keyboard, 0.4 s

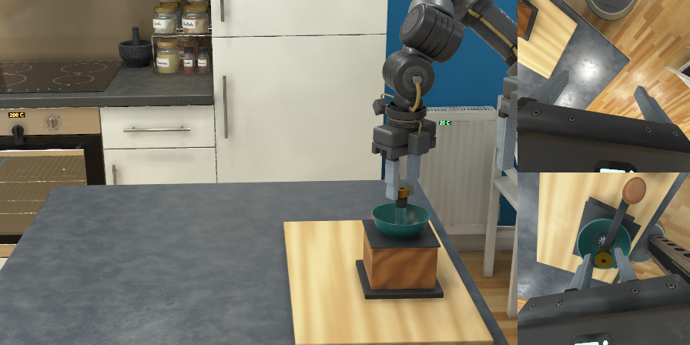R 246 519 1346, -1 100 0, 81 1 58, 37. L 357 364 992, 0 100 0, 43 0 -90, 110. Camera 1623, -1 34 94, 100 2 0

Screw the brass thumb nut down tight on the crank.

R> q51
